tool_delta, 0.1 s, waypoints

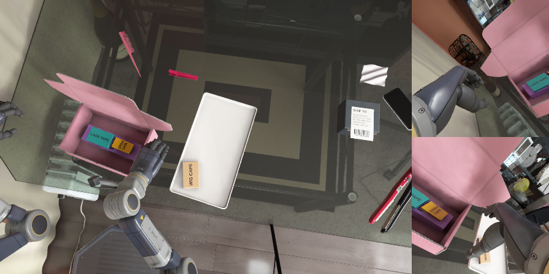R -184 1023 204, 5 98 17, 30 -18 94, 96, tips 15 -13 123, 21 106 124, 4 106 125, -13 107 121, -28 103 103. L -558 915 296, 12 94 32, -33 34 -88, 35, tips 15 -22 124, 21 -72 126, 4 -72 125, -12 -73 122, -27 -75 109. Base. Camera 1919, -1 96 27, 100 1 0

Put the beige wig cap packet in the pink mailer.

R434501501505501483500i500501500m500500500r500500500l500501499 L500500500499500500500t500500500i500500500m500501499r500500500l500500500 B500500500
